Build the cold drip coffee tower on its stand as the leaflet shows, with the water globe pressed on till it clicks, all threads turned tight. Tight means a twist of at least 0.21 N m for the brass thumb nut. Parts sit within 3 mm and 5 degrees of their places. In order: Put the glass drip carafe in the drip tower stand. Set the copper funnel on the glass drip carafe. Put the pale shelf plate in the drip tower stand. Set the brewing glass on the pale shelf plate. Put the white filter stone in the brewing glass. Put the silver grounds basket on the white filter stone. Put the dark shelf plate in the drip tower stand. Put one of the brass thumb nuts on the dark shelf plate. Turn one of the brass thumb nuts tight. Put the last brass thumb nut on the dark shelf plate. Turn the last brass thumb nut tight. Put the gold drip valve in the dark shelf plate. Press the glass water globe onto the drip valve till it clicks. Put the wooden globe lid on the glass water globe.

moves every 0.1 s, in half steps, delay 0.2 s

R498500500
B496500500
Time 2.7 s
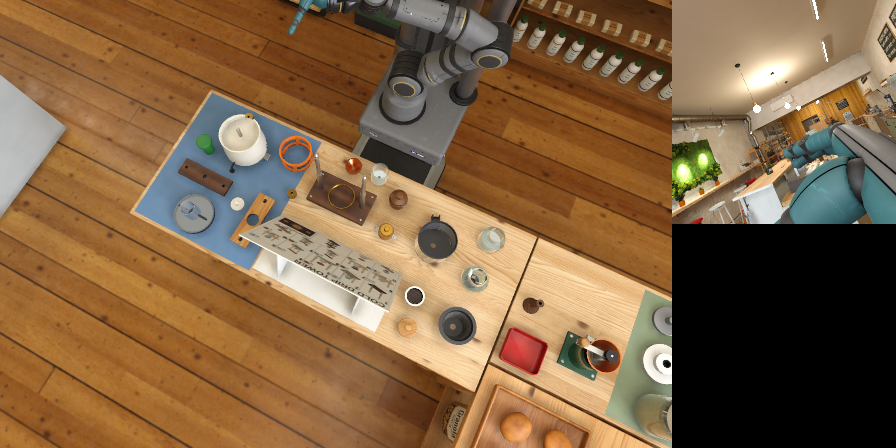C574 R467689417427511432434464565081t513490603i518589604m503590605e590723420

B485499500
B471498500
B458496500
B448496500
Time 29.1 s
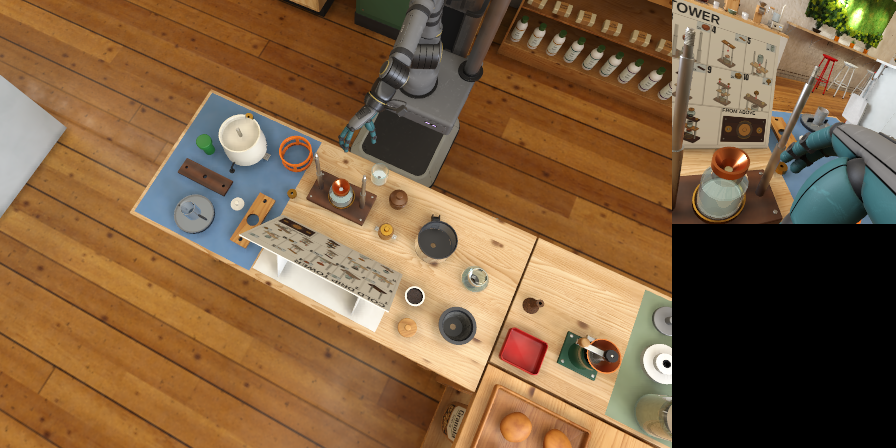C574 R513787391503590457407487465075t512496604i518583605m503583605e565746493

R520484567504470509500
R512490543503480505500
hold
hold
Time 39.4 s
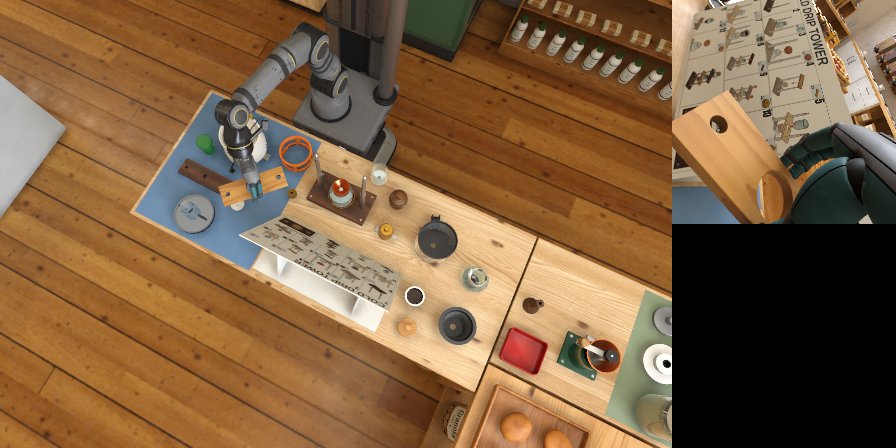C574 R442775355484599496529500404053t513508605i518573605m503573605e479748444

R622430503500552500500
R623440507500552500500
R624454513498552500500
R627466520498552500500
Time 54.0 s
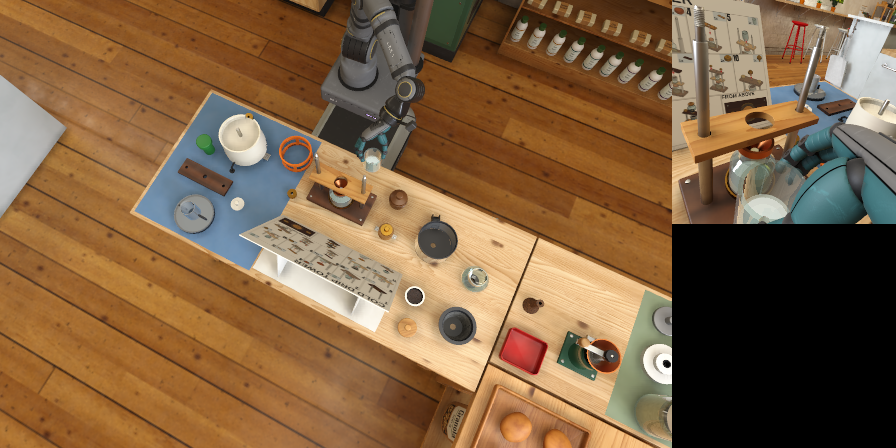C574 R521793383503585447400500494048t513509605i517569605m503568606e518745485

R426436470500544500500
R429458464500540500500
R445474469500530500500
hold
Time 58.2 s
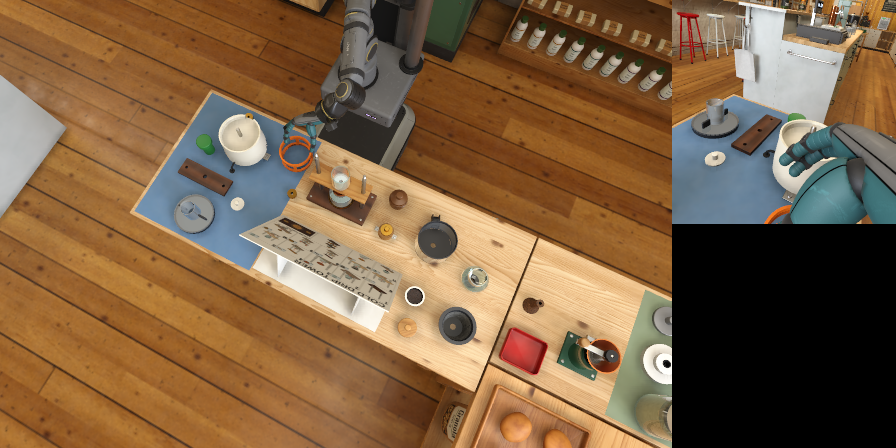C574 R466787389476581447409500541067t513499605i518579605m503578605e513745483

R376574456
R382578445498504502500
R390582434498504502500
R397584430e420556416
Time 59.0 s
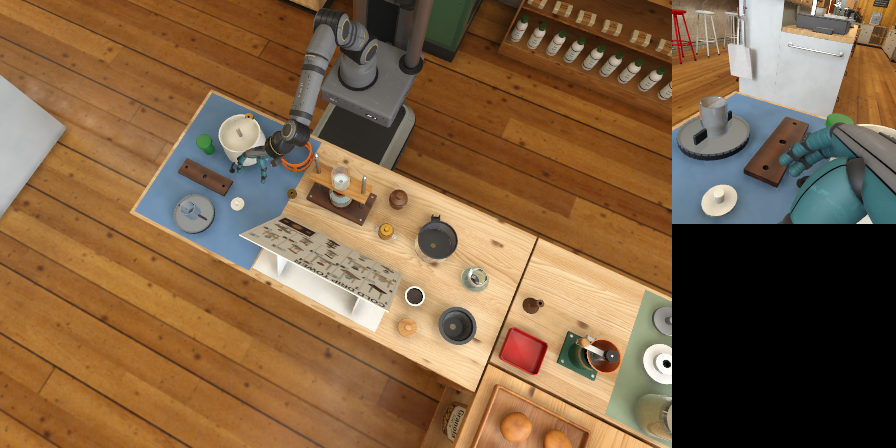C574 R429810374473580447411500545067t513499605i518579605m503578606e493755463

hold
hold
hold
hold
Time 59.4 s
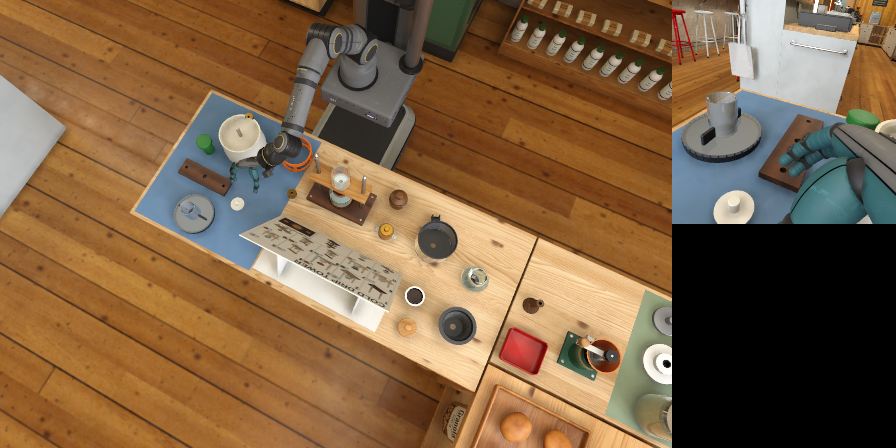C574 R424815370472580446411500546067t513499605i518579605m503578606e488761457

hold
hold
R502498500
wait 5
Rt500498500i499503500m500489498
Rt500494500i497507500m501470485
Rt500492499i496509499m502463469
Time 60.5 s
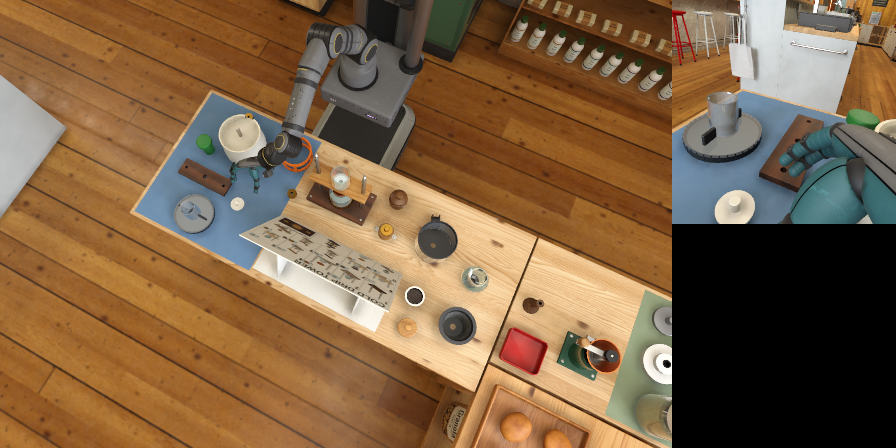C574 R424815370472579446411500546067t513499605i518579605m503578606e488761457

Rt500492498i496507498m502471464
Rt500495499
hold
Rm500498494
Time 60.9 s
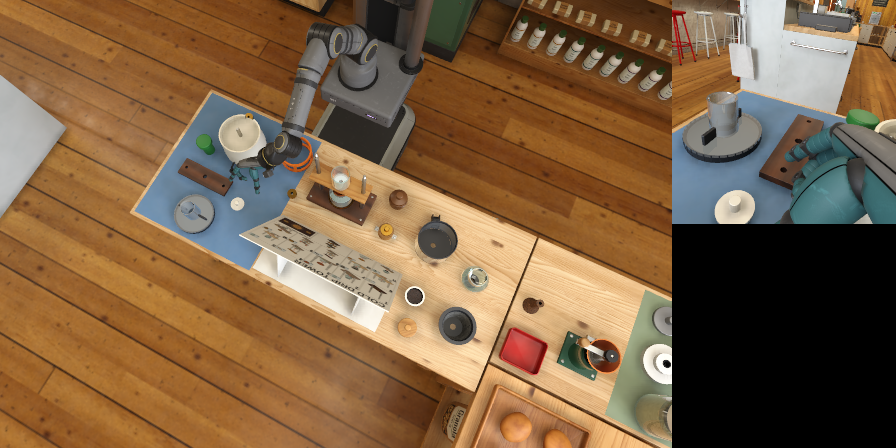C574 R424815370472579446411500546060t513492604i514588604m504541578e488761457

Rm500500495
hold
hold
hold
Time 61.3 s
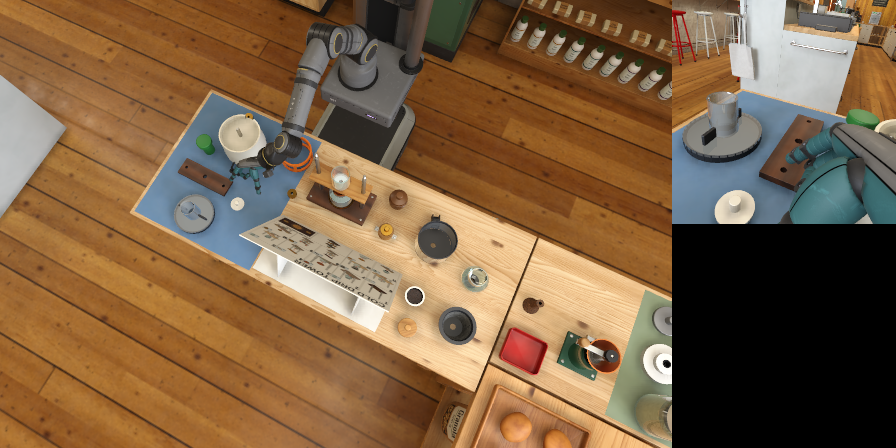C574 R424815370472579446411500546060t513489603i513586605m505536564e488761457

hold
R485518491t500510502i500494501
R471538482t500516502i500488501
R459558470t500515501i500489500
R458568464t500511500
R464566463t500509499i500494499
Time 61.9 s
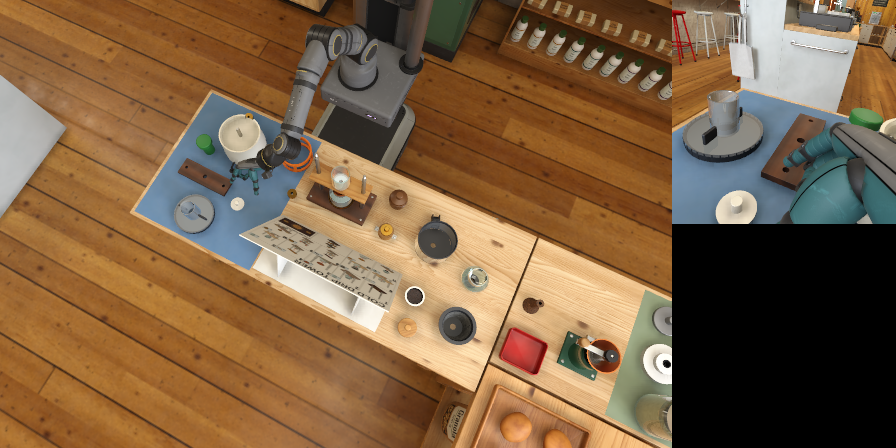C574 R423817369472579446411500546049t513497605i513580606m505537562e487763455

R474556467t500511500i500490500
R484536477t500511500i500488500
R492518488t500503500i500497500
Rt500498500i500499500
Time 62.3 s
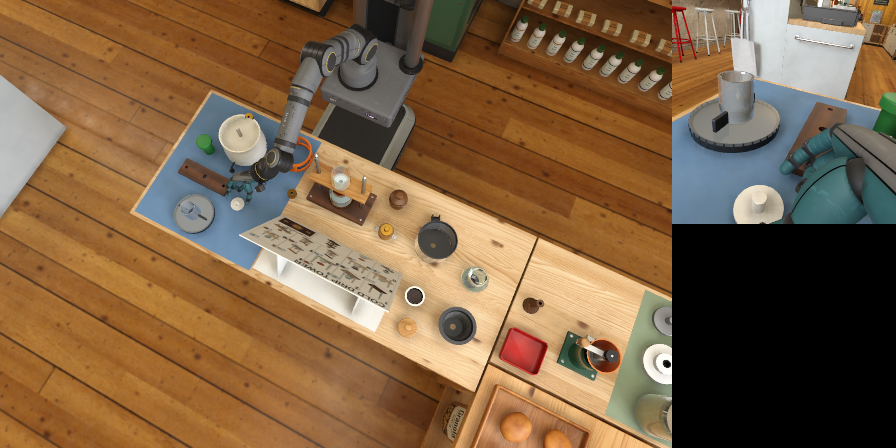C574 R417828363472580446411500546030t513510604i513569605m505537562e483772448

Rt500502500i500497500
Rt500505499i500493499
Rt500502500i500498500
Rt500503500i500497500
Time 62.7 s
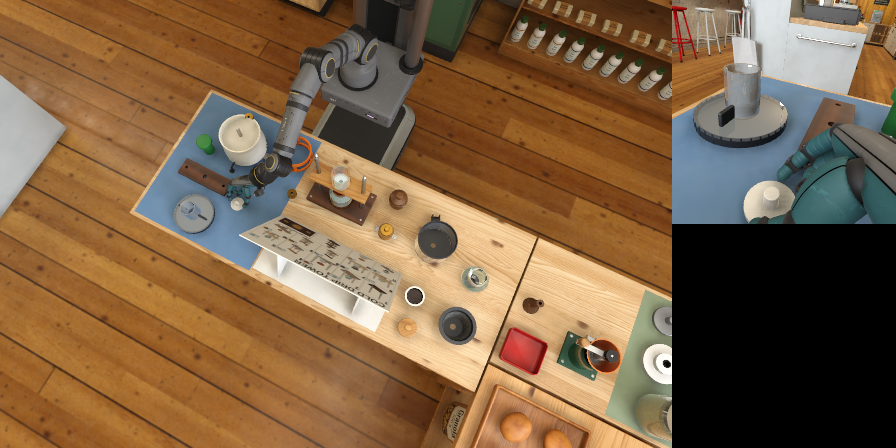C574 R416830362472579446411500546024t513514605i513564606m505537562e483775447

Rt500501500
Rt500504500i500495500
Rt500505500i500495500
Ri500495500
Rt500504500i500495500
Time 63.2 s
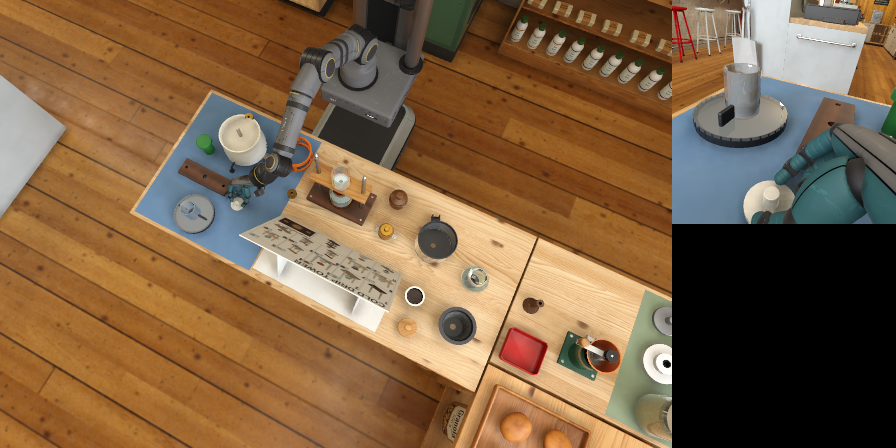C574 R416830362472579446411500546017t513519604i513558605m505537562e483775447

Rt500504500i500495500
Rt500504500i501494500
Rt500504500i501494500
Rt500505500i501494500
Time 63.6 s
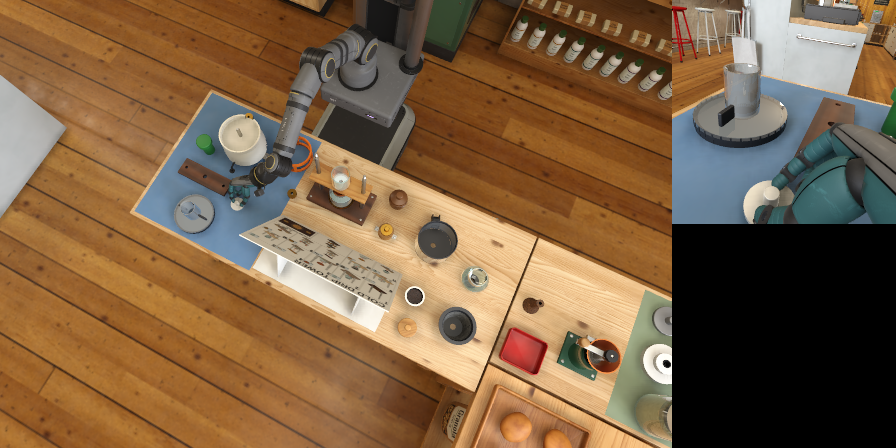C574 R416830362472579446411500546009t513524605i513552606m505537562e483775447

Rt500501500i500497500
Rt500505498i500494497
Rt500510497i501490496m500500497
Rt501513496i502488495
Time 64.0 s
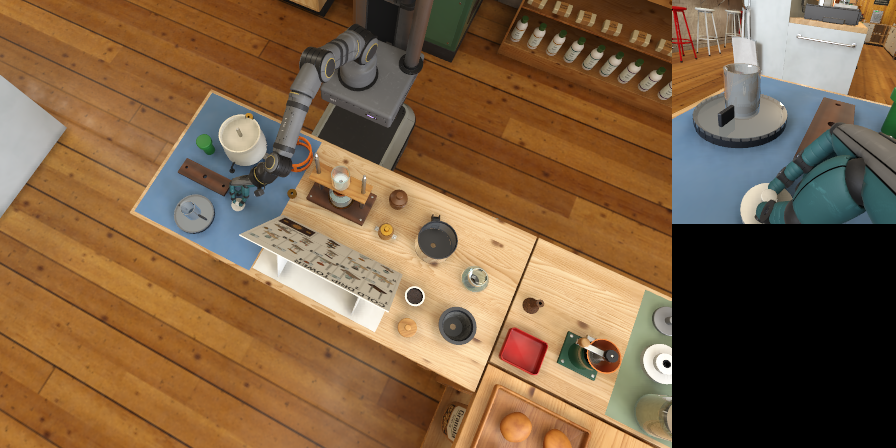C574 R416830362472579446411500546004t513526605i514548606m505537562e483774447

hold
R500486502t501513496m500500497
R503464505i502488496
R510438520m500500497
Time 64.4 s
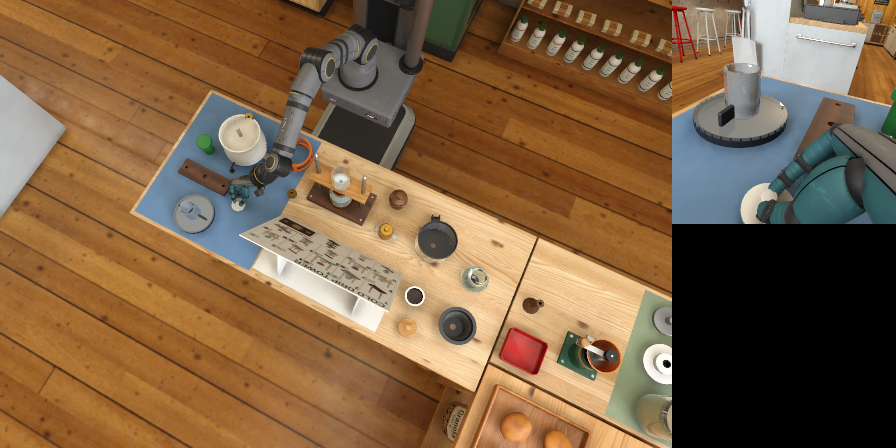C574 R416830362472579446411500546003t513527604i513547605m505537559e483775447

R525420541
R538410566i502488495m500500498
R549408585
R555410596m500500498
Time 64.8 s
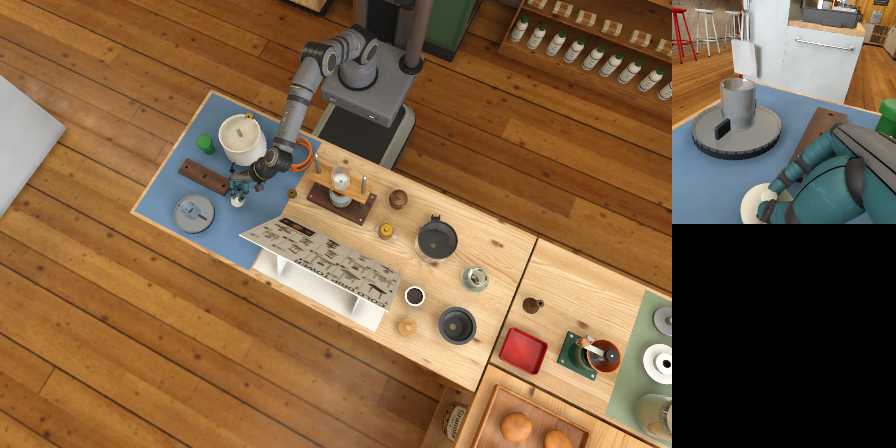C574 R417822364472579446411500546002t513527604i513547606m505537556e484770450

R558414601
R556416604
R553418608t502513496m500501498
R551420609
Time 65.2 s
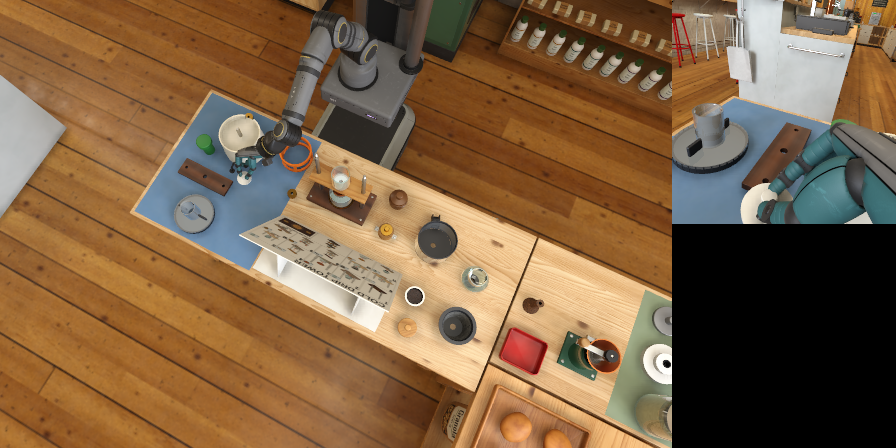C574 R426808378472579446411500545002t513527604i513547605m505537555e493755464

R548422613
R543422614
R537424617
R530424620e596500583
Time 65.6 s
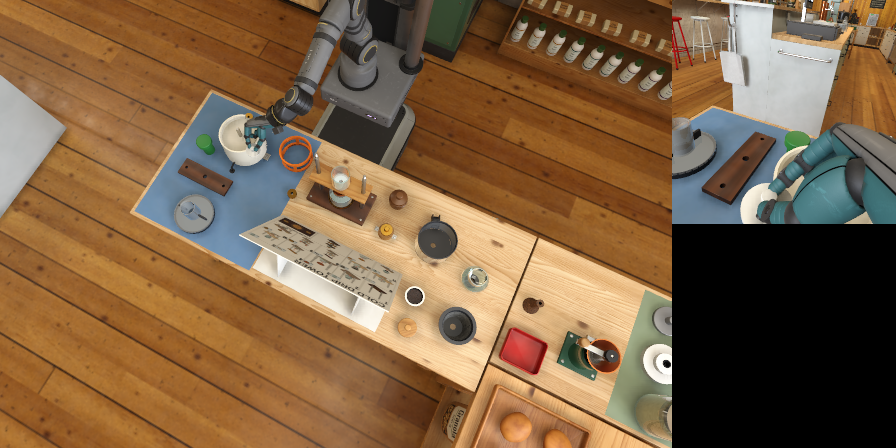C574 R434795395472579446411499545003t513527604i513547605m505538553e506746480

R524424621
R518422619
R514422619
R511428614
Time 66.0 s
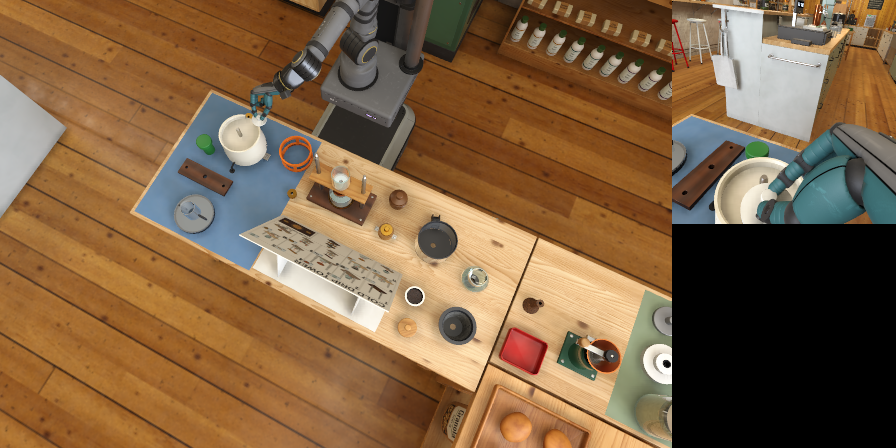C574 R440782415472579446411499546003t513527604i513547605m505538553e522745494

R507436601
R504452574
R502472543
Rt501511497i502490497
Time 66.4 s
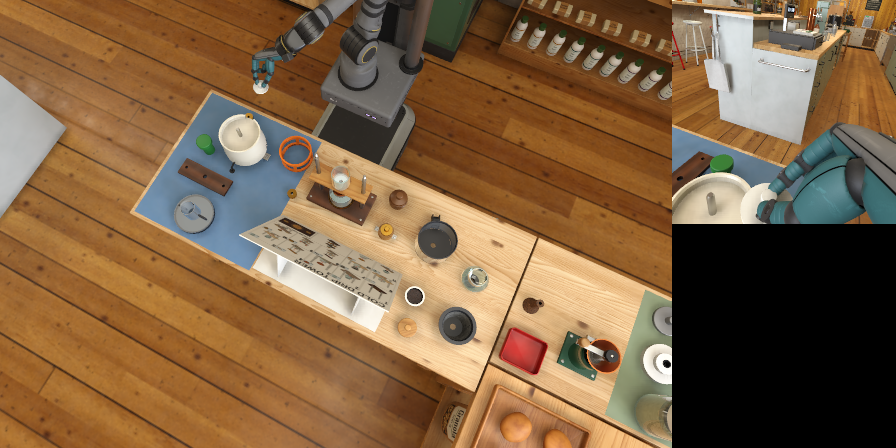C574 R442771433472579446411500546003t513527604i513547605m505538553e532749505

Rt501507498i501494498
Rt501506498i501495498m500499501
Rm500499502
hold
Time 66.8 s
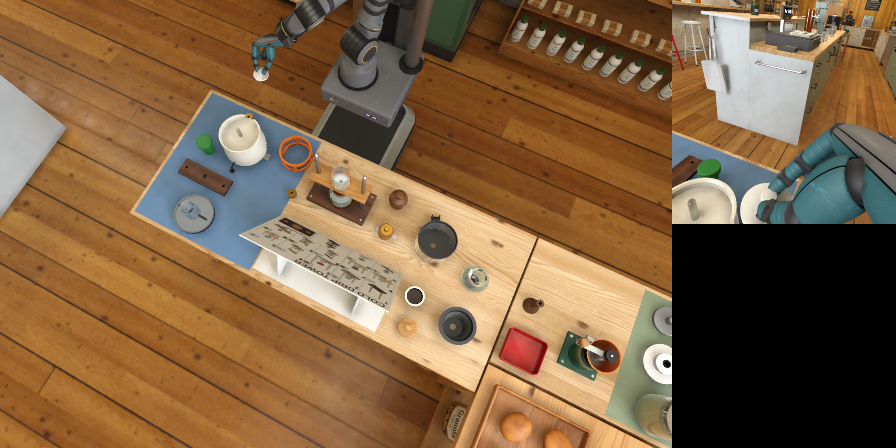C574 R443767439472579446411500546003t513527604i514548606m505538553e534750508

hold
R496500499
hold
R496500497
R496500497
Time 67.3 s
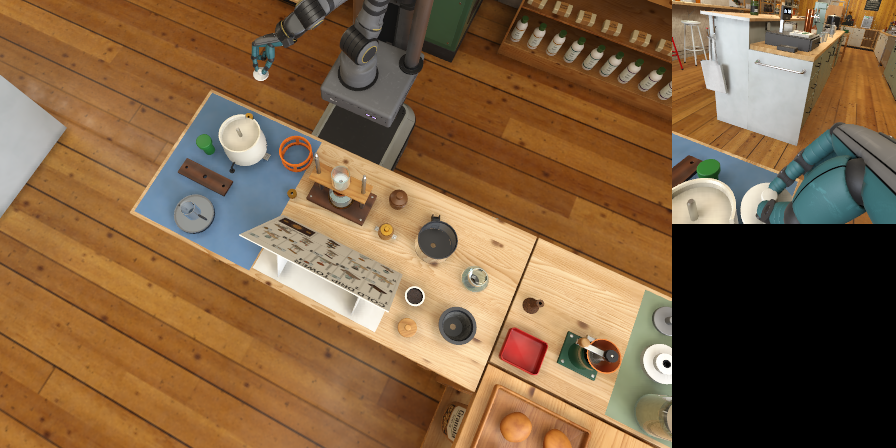C574 R442767439472579446411500546003t513527604i514548605m505537555e534750507

hold
hold
hold
B501502500
B502509500
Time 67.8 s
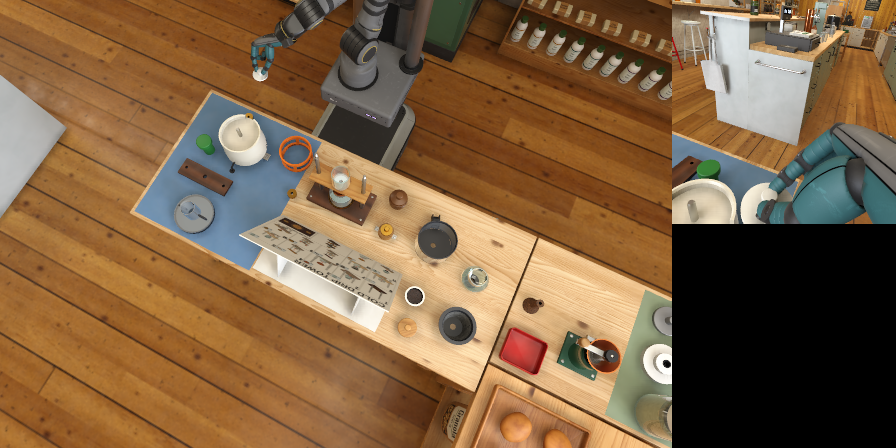C574 R442767438472579446411500546003t513527604i514548605m505537555e534750507

B504520500
B506530500
B509539500
B511548500
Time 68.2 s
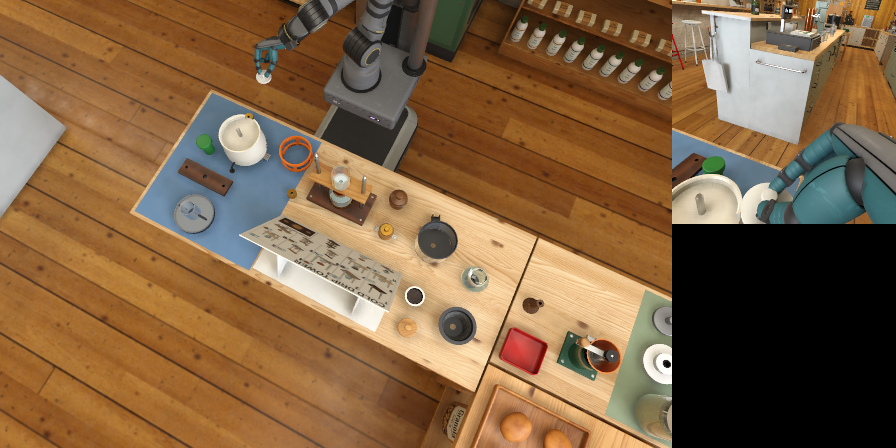C574 R446767435472579446411500546003t513527604i514548605m505537555e537750505

B512555500
B513560500
B514564500
B514567500
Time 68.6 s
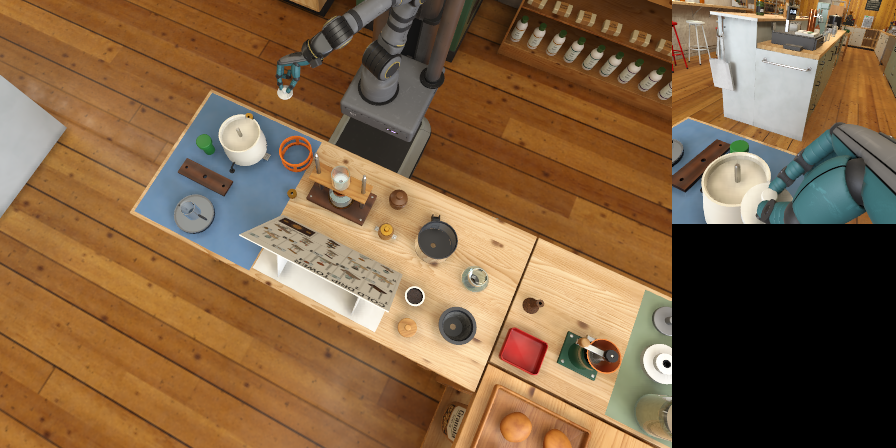C574 R463767421472579446411500546003t513527604i514548605m505537555e552750492

B514568500
B514567500
B514564499
B513559499
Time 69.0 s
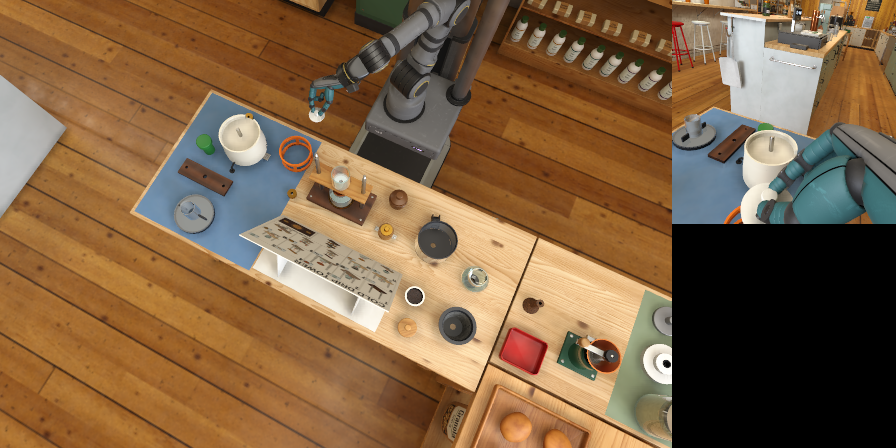C574 R486767403472579446411500546003t513527604i514548605m505537555e575750474

B512553500
B510546500
B508538500
B506529500
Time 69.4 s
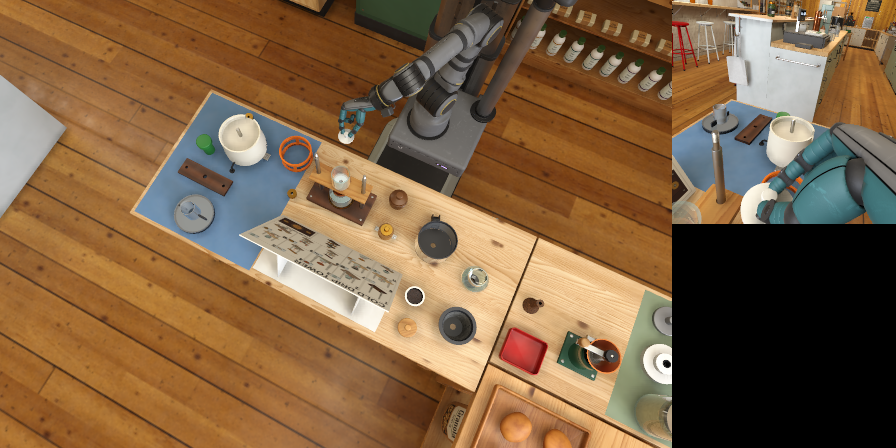C574 R505767387472579446411499546003t513527604i514548605m505537555e595750457

B504518500
B502508500
hold
hold
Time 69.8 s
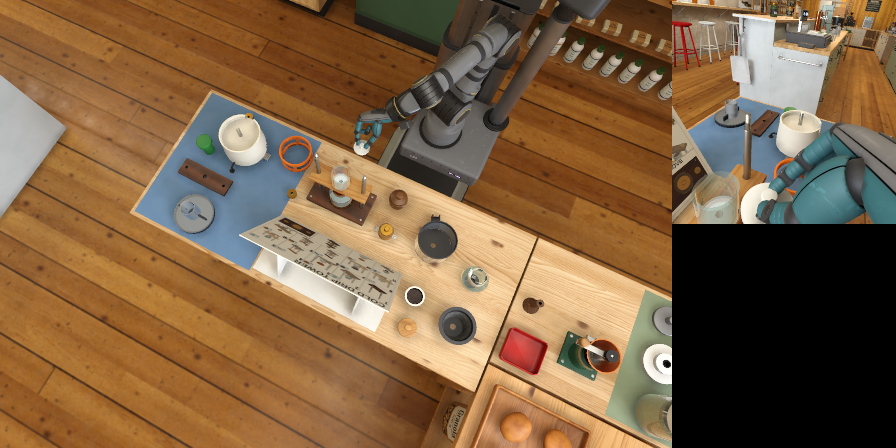C574 R514767380472579446411499546003t513527604i514548605m505537555e605750449

hold
hold
R488518488
R476536475
R469546468
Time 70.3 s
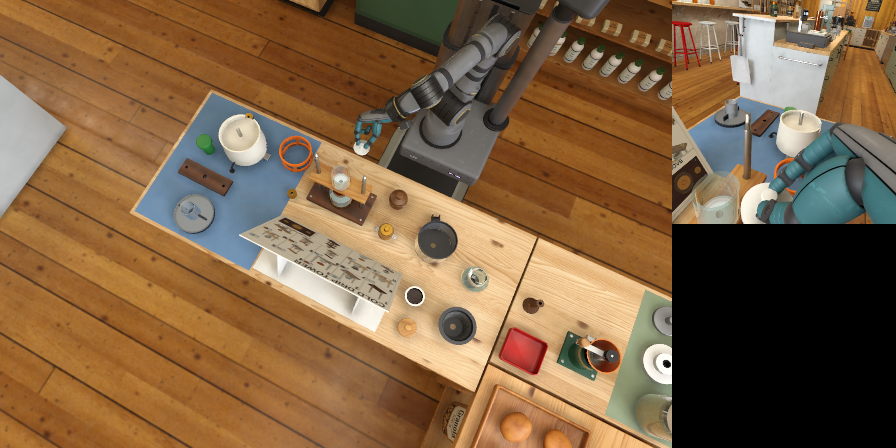C574 R514767380472579446411500546003t513527604i514548605m505537555e605750448

R471546468
R480532478
hold
R495506495
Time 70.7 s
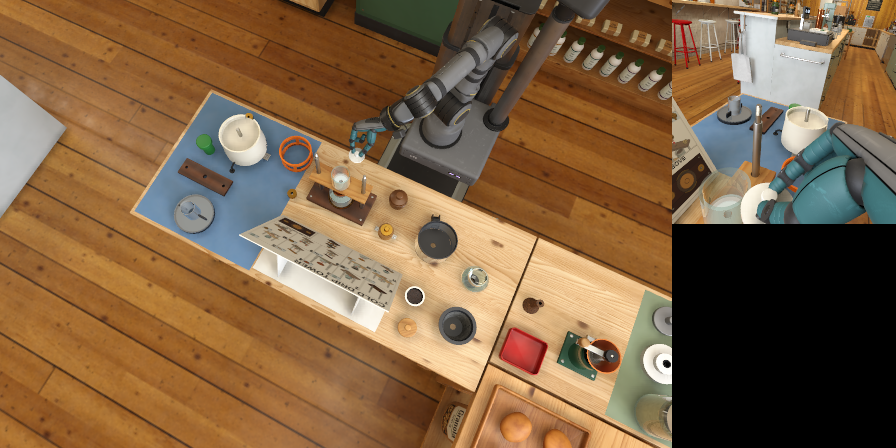C574 R510773376472579446411500546003t513527604i514548605m505537555e603748445

hold
hold
R479502482
R462506466498500500500
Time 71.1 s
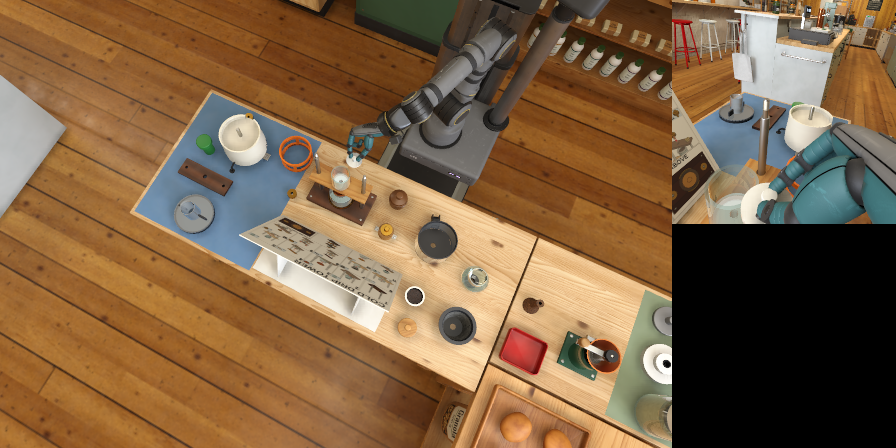C574 R509775374472579446411500546003t513527604i514548605m505537555e602748444

R448510453
R448514453
R460520464t500507498i501493498
R475526479t500508498i501491497
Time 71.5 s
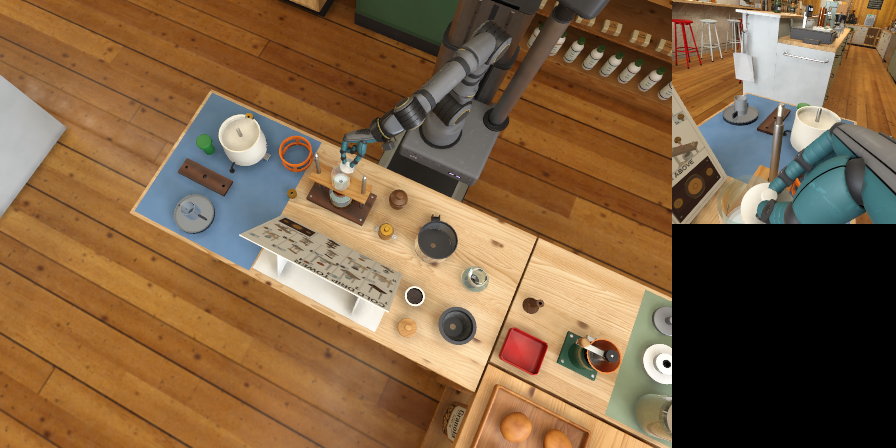C574 R503776369472579446411500546003t513527604i514548605m505537555e597746440

R488532490t500509498m500500499
R494534497t501509498
R496526499
R498516500m500501499
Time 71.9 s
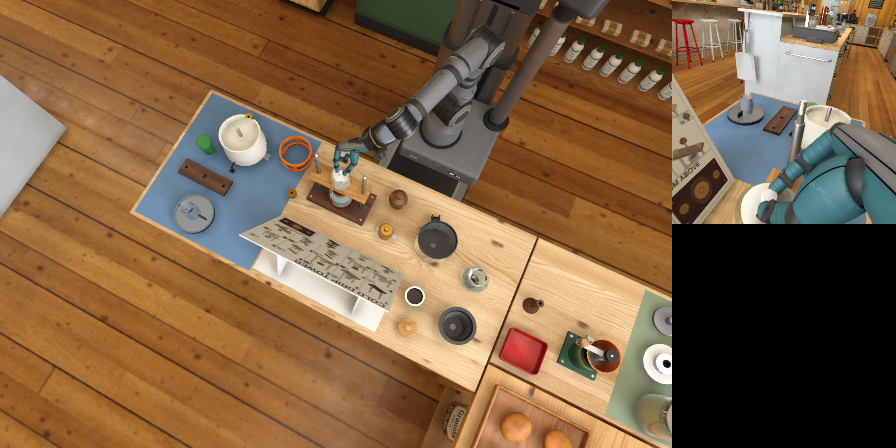C574 R499780366472579445411500546003t513527604i513548605m505537554e592745436

Rt501505498i501494498
Rm500500501
hold
hold
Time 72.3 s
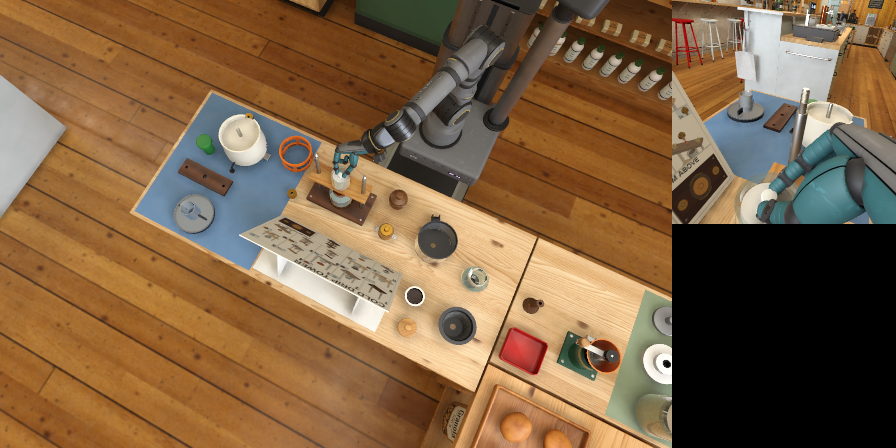C574 R499783366472579445411500546004t513527604i513548605m505538553e592745436

Rt500503499i500497499
Rt500500501i500501500m500500499
Rt500499500
Rt500499500i500502500
Rt500499500
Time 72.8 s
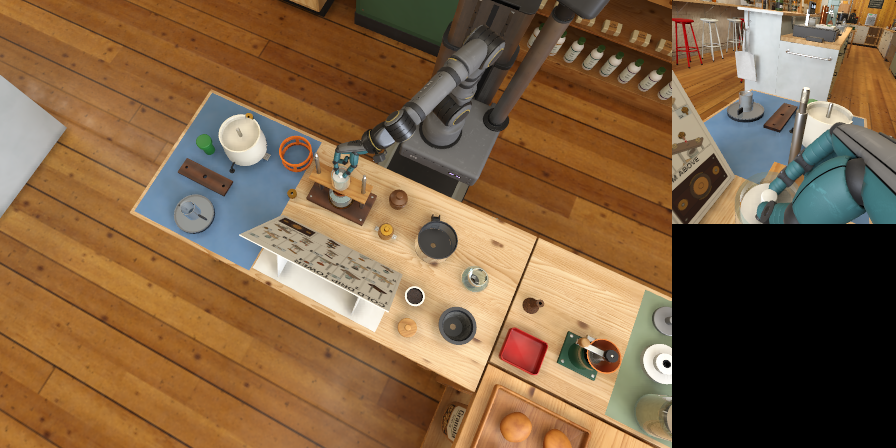C574 R499783366472579445411500546004t513526604i513548605m505537554e592745436

Rt500499500
Ri499503500m500500502
Rt500501500m500500503
R498498500m500500503
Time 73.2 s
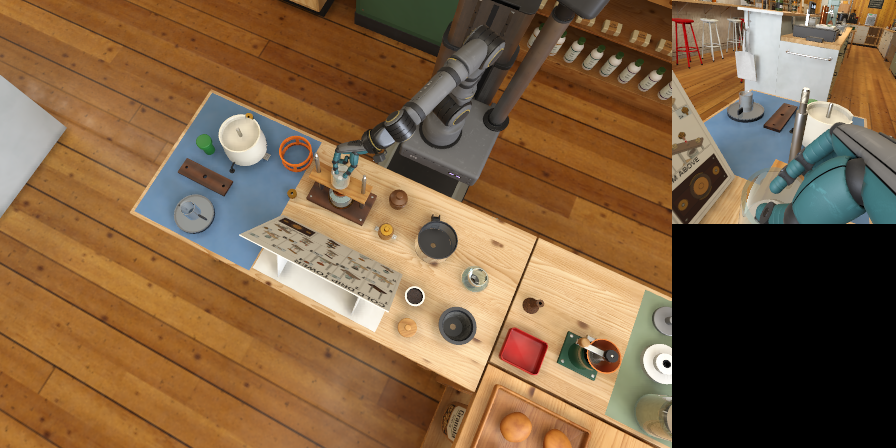C574 R499783366472579445411500546006t513525604i513550605m505537554e592745436

Ri500501500m500500503
R498486498m500501503
R501464496m500501503
R505446483m500500502
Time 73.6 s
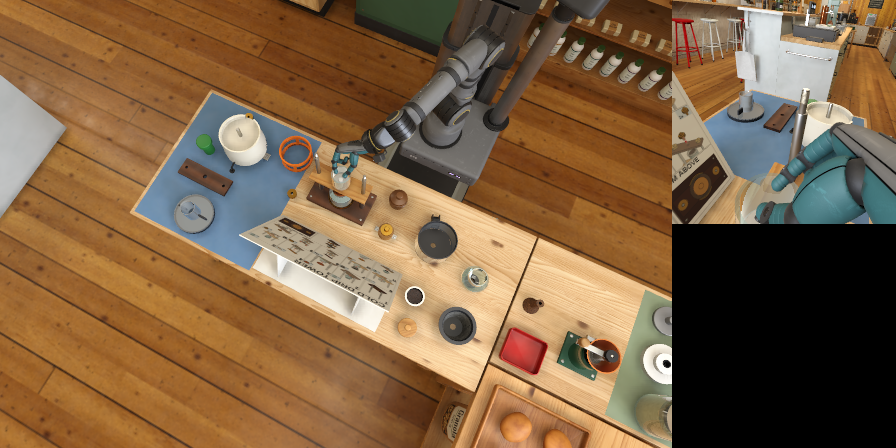C574 R499783366472579445411500546007t513526604i513553605m506537557e592745436

R511438463500498500500m500500502
R521446435
R530460404500496500500
R542476384502494500500m500500501
